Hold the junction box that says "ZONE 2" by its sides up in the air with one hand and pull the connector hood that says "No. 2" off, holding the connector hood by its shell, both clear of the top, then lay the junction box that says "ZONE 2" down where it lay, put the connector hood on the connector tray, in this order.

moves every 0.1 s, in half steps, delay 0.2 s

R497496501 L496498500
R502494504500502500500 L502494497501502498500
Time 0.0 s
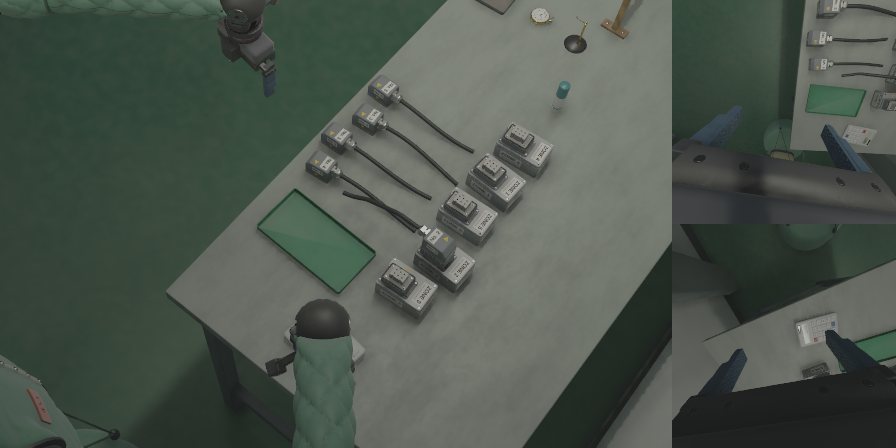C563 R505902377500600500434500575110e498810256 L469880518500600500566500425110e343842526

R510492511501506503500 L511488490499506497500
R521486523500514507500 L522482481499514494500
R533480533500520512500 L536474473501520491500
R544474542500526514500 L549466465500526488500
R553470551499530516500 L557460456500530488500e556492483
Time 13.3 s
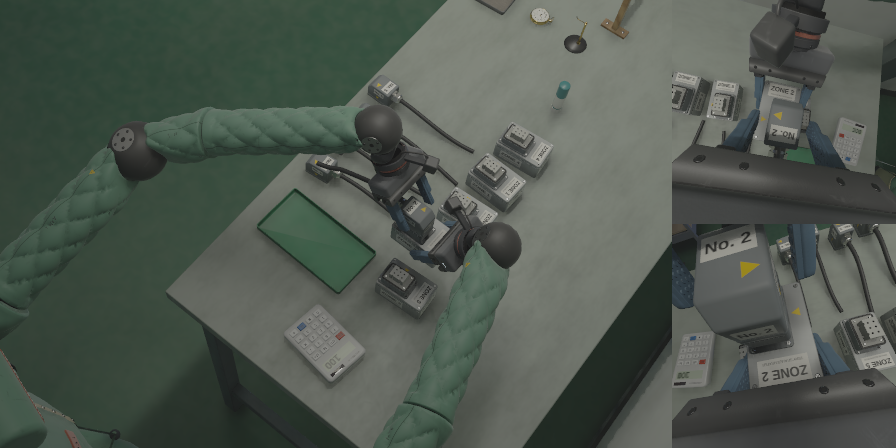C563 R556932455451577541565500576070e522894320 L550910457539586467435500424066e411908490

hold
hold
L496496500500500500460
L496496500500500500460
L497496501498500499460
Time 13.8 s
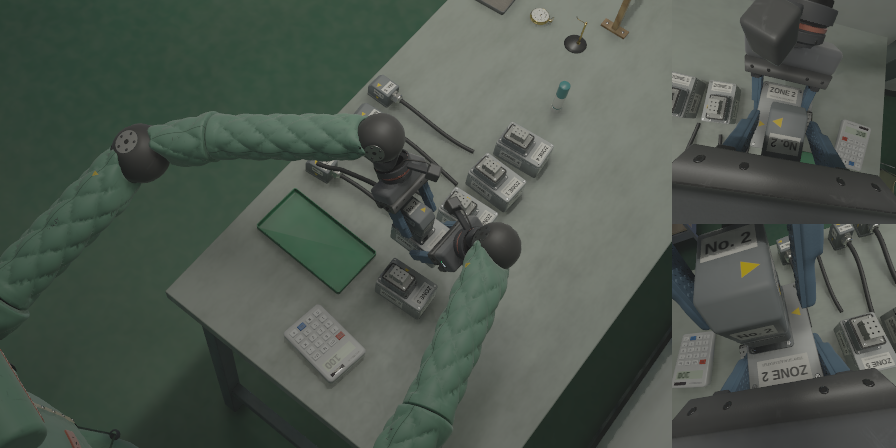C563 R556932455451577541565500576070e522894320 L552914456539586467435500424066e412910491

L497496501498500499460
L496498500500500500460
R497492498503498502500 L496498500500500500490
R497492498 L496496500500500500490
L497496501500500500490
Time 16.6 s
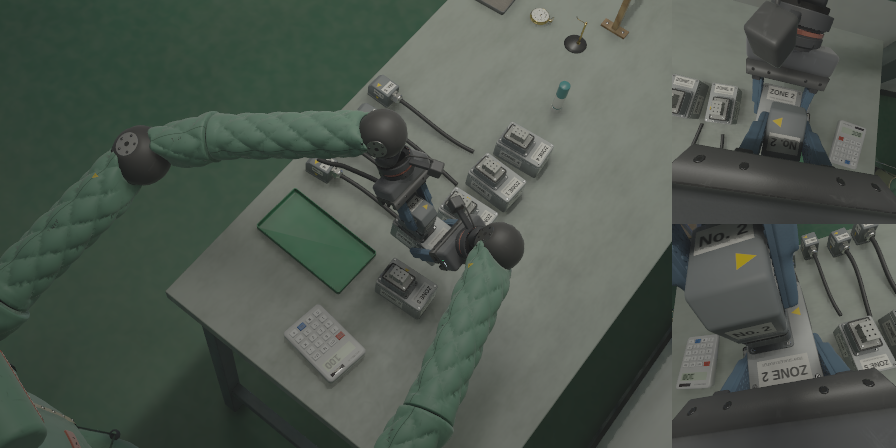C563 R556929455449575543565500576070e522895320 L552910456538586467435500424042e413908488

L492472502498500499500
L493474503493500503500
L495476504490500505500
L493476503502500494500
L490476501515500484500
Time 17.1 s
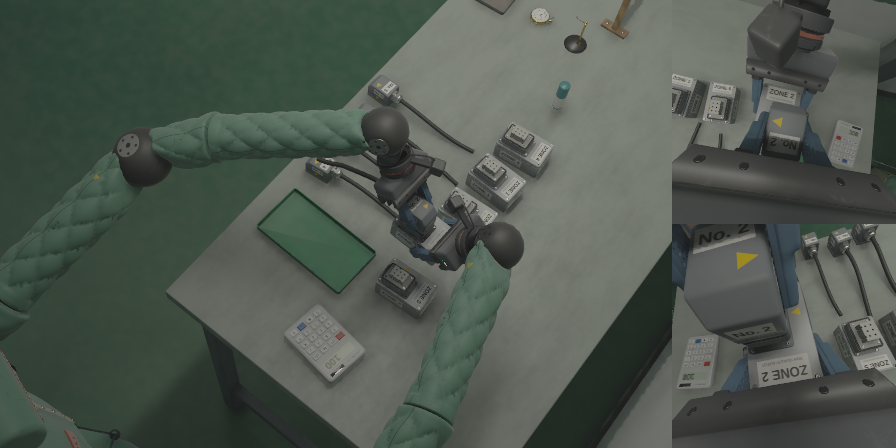C563 R556929455449575542565501576070e522895320 L552909456536586464435495424042e415908486

L489478502504500498500
L496492502488500511500e535508468
L501498498497502501500e520506484
L497494498515502488500
L491488499509500494500
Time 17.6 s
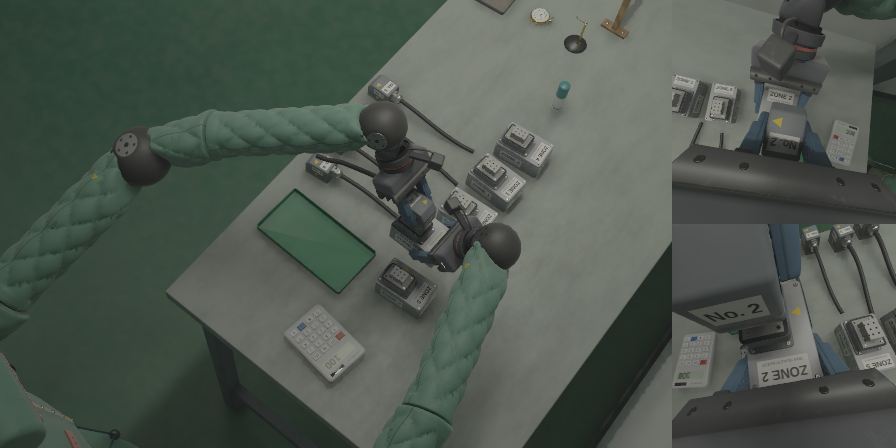C563 R556932455451576542564500576070e522895320 L552906456537586465435497424042e414907487

L494486498495498504500
L498492499494500506500
hold
L497496501
hold
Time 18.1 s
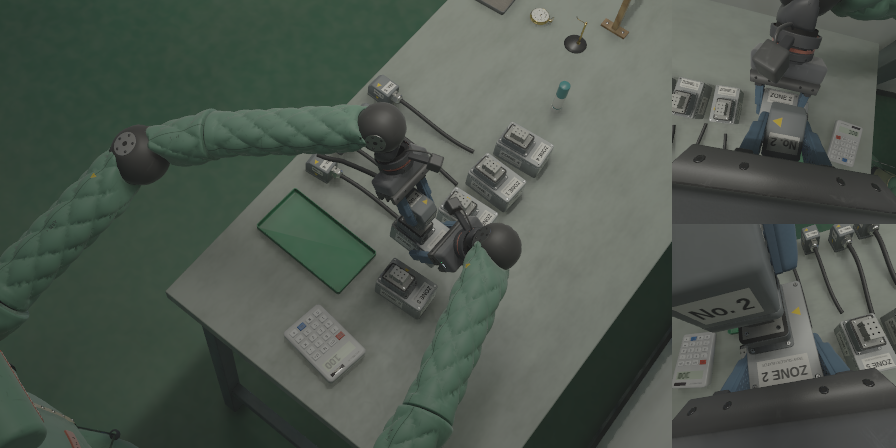C563 R556932455451576542564500577070e522895320 L552905456539586467435500424042e413906487

R498492499 L492492502
R511496498 L488486504
R527500498 L480484506
R549512498 L459498505
R559528497 L438518503
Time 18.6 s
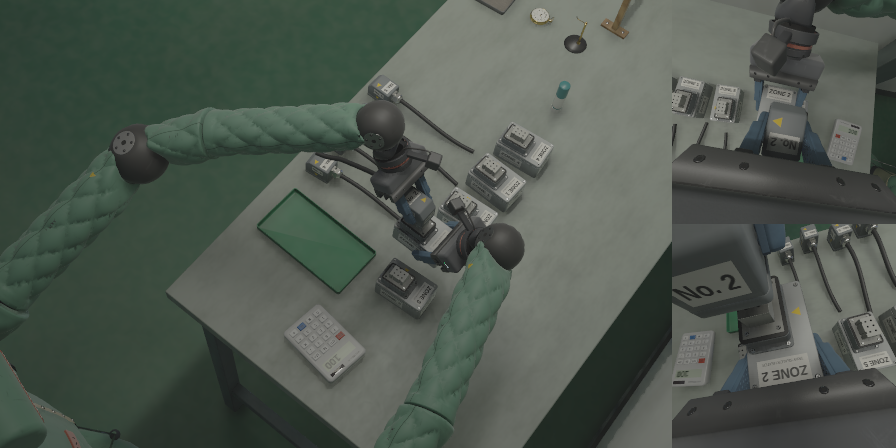C563 R558932455451576542564500577070e522895321 L550904457539586467435501424042e413905487

R544548498 L423530505499500502500e448528562
R524564499500500500500 L413536502e440528564
R508568498 L412542501e441536562
R501570498 L416550501499502502500e444544557
R498564499 L428562501e454548549
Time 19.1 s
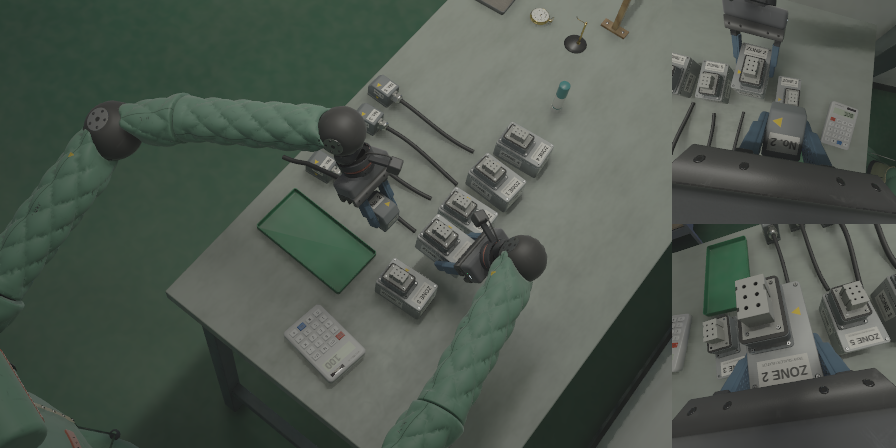C563 R570946455450576541564500577070e525902326 L532911457539586468435501424042e398909502

R496556500 L441572500e460554543
R498538499 L458586499e473556535
R498522499 L474586500e487554525
R497508498 L487584501e495556518
L494570501e502546511
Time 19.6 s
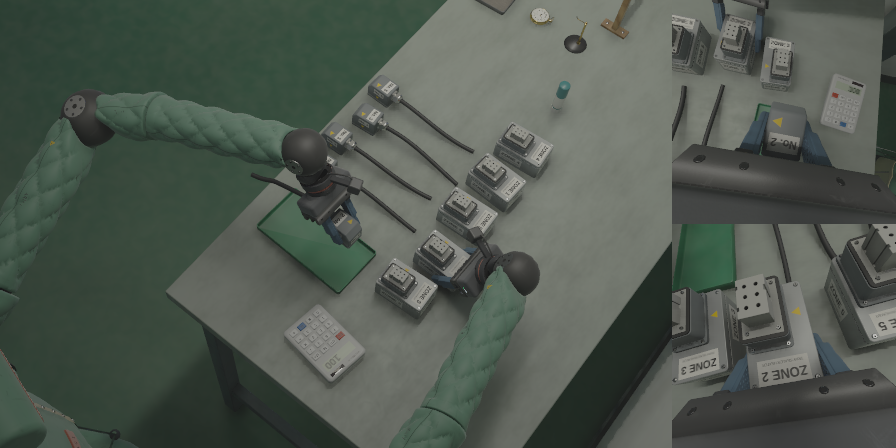C563 R570961455450576541564500577070e528909325 L517932458538586467435500424042e382919516

L497550501
L496528500
L497512501
R497496501 L497500501
hold
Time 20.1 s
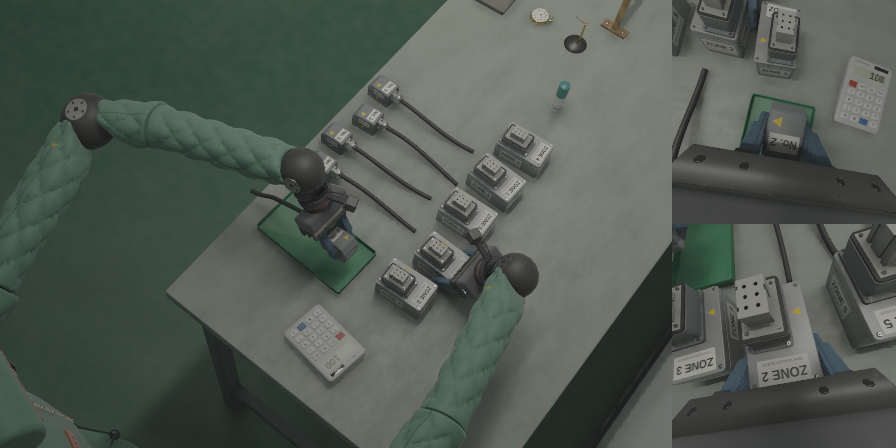C563 R570962454451577541564500577070e528910324 L516947458538586467434500424042e380928520

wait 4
L497494501
hold
hold
hold
R498494499
hold
hold
R496494500
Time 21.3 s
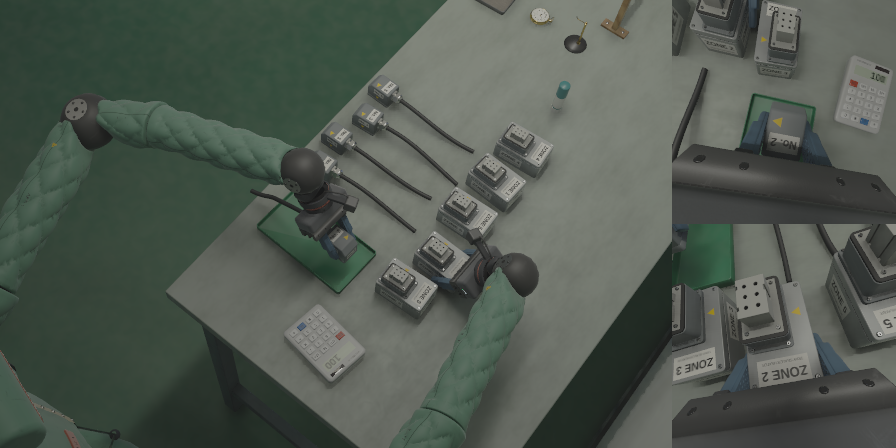C563 R570962454451577541564500577070e528910325 L516947458538586467434500424042e380929520

R497494498
hold
hold
R497494501
hold
R497496501500500500514
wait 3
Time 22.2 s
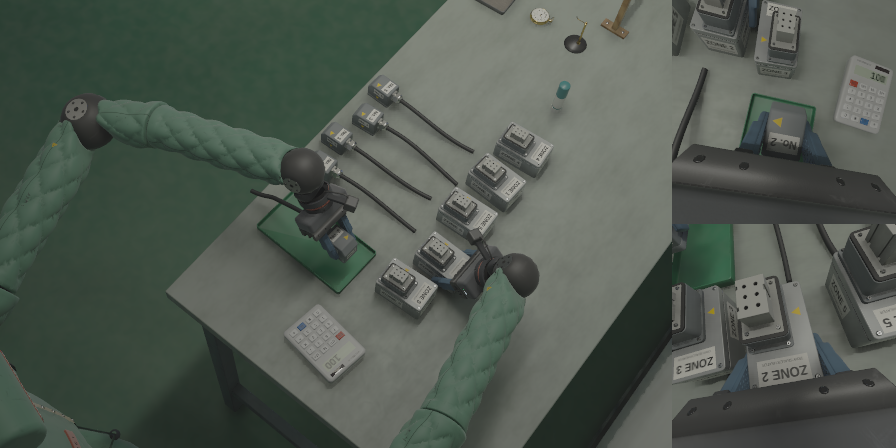C563 R570962454451577541564500577076e528910324 L516947458538586467434500424042e380929520

R498492499 L498502499
R499484497 L498510499
R504468493 L497524498
R509452489 L498540496
R513440487 L498546496501502503500
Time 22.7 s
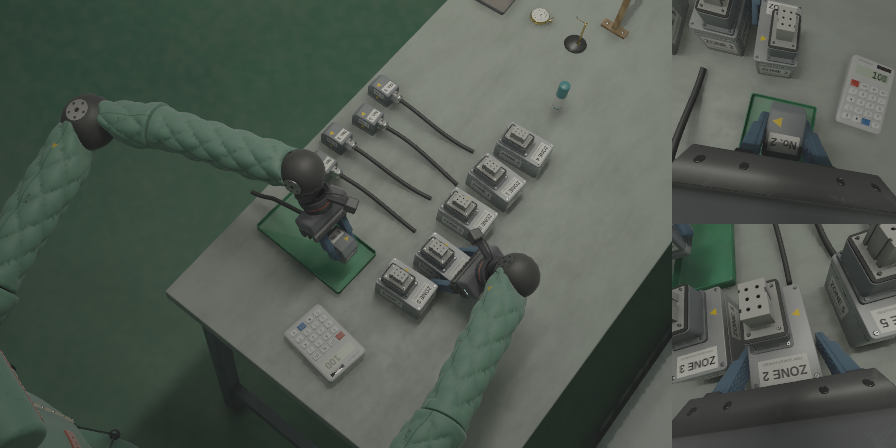C563 R571960454450576541564500577084e528909324 L516949458538586467434500424042e380930521

R518434483 L498540496e510524499
R521430478 L497526498
R527422472 L497518501
R530424472 L497510501
R528432475e498506537
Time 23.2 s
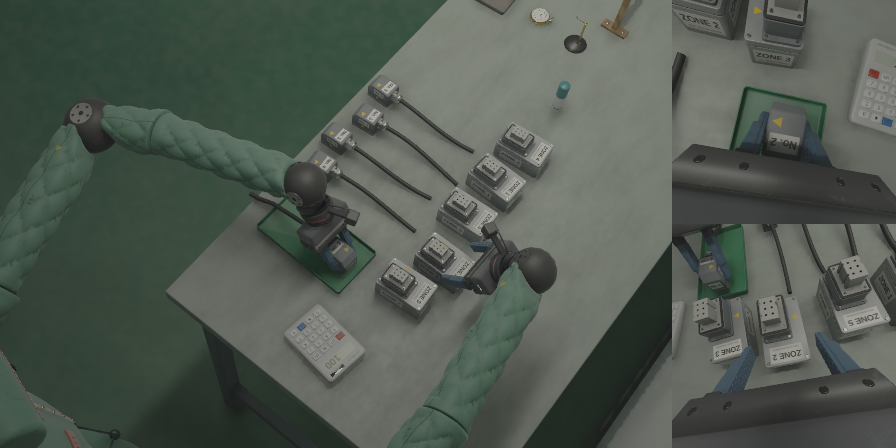C563 R576945450450576542564500577084e526905325 L516960457537587467434499425042e380934521

R520446480e502514534
R514464485e506522532
R507478493e505524529
Re504520527
hold
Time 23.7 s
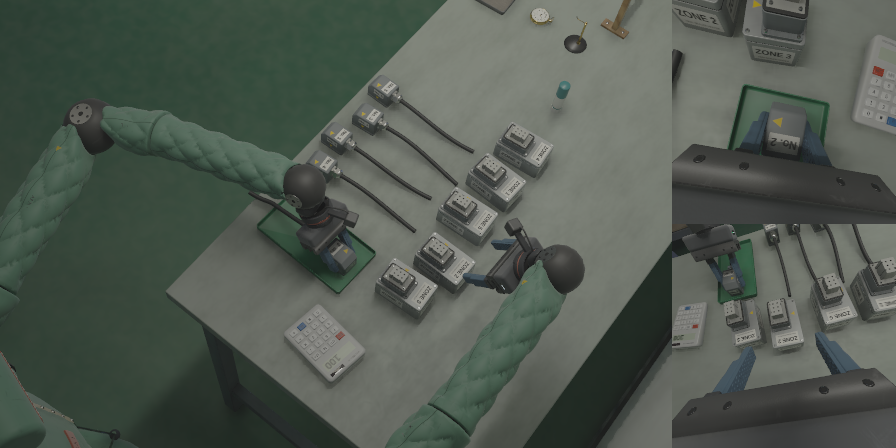C563 R583930444450576541564500577084e525903327 L516961457537587467434500425042e380935521

hold
hold
R497496498
hold
hold
hold
L497496501500500500500
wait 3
L497498501500500500518
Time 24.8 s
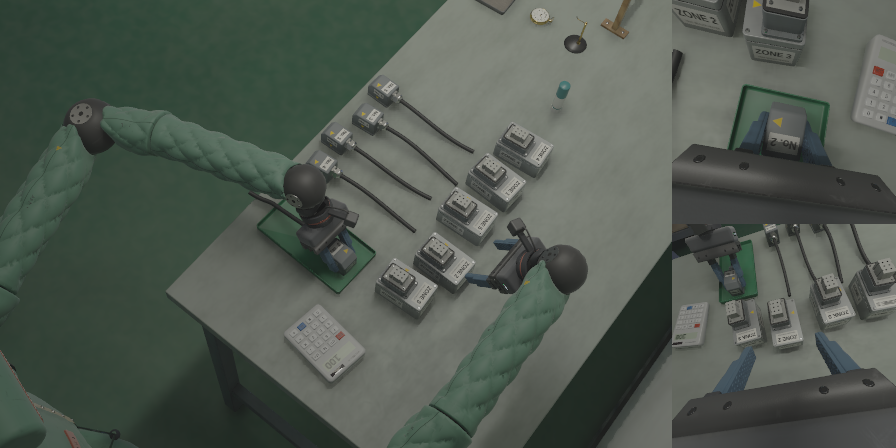C563 R583929443450576541564500577084e525903327 L516961457537587467434500425042e380935521

hold
hold
hold
L497492501
L494484501
L493472503
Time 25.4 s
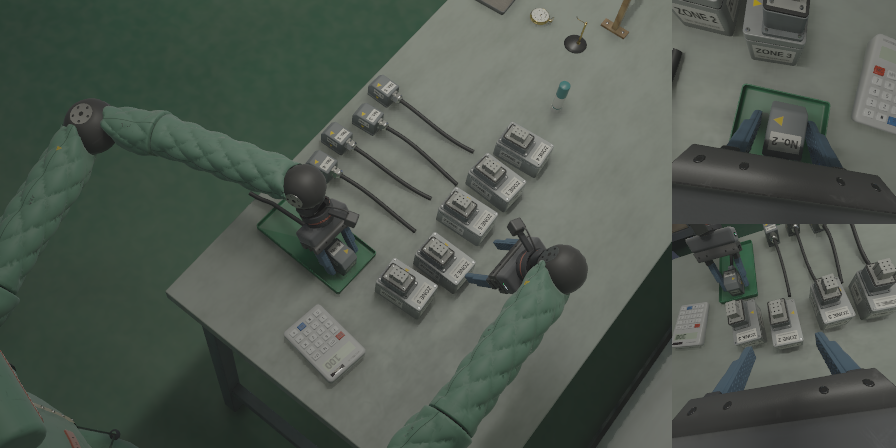C563 R583929443450576541564500577084e525903327 L516961457537587467434499425060e380935521

L491454506
L486434510e500480496
L482418513e499470494
R496496500 L482414513e500468493
L485422512
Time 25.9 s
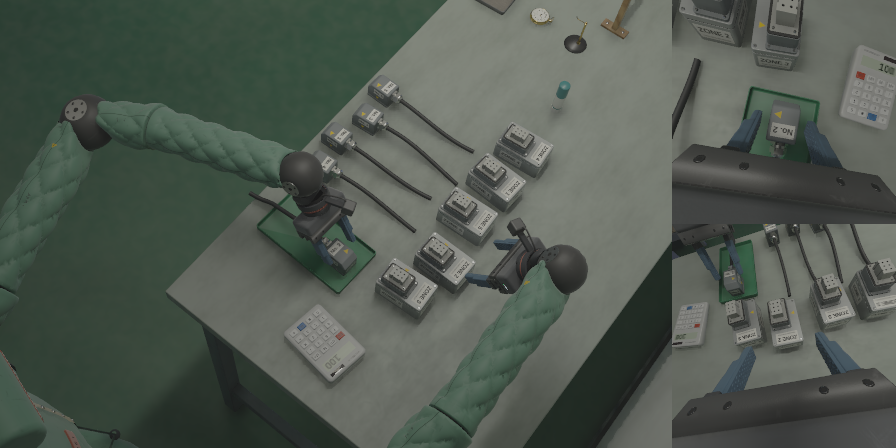C563 R583929443450576541564500577084e525903327 L514950459537587467434500425060e379931521

L487436509
L491454506
L493472503
hold
hold
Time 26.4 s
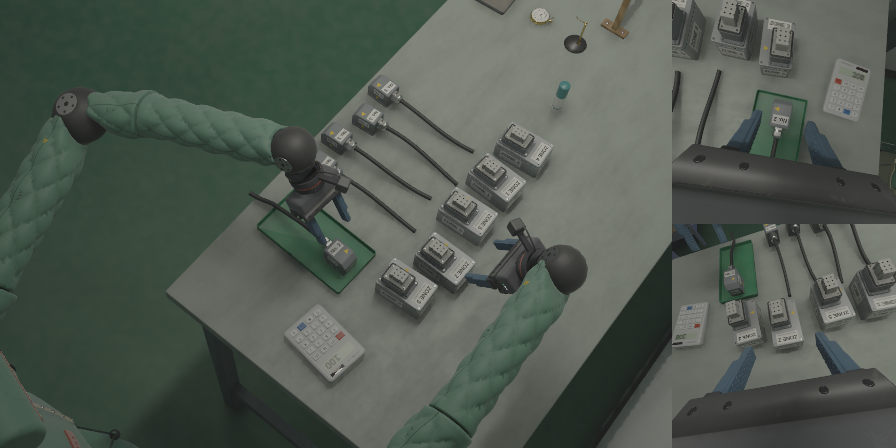C563 R583929443450576541564500577084e525903327 L511933461537587467434500425060e377923520

L497498501
hold
hold
hold
hold
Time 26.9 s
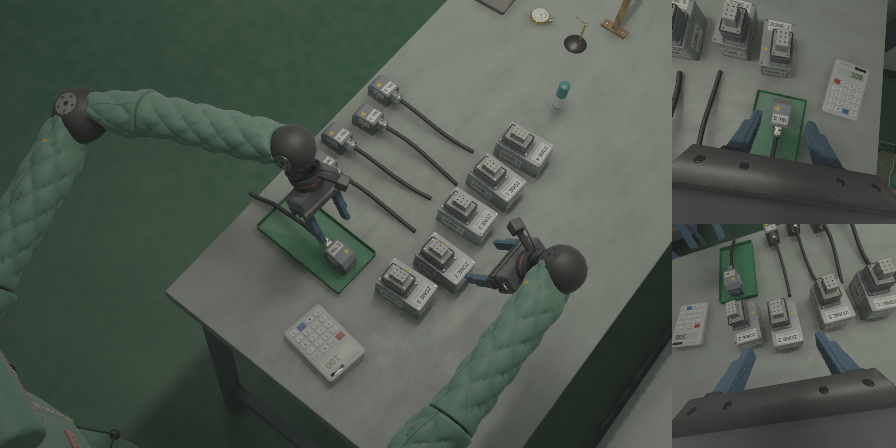C563 R583929443450576541564500577084e525903327 L511932461537587467434499425060e377922520

hold
hold
hold
hold
hold
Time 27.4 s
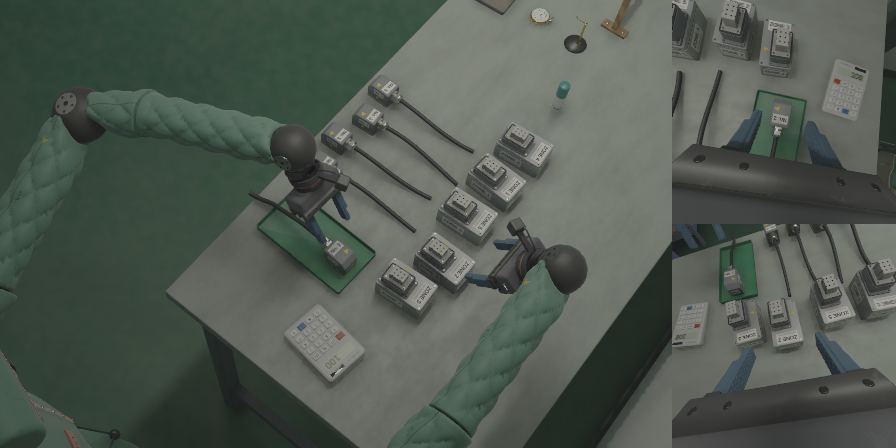C563 R583929443450576541564500577084e525903327 L511932461537587467434499425060e377922520

done
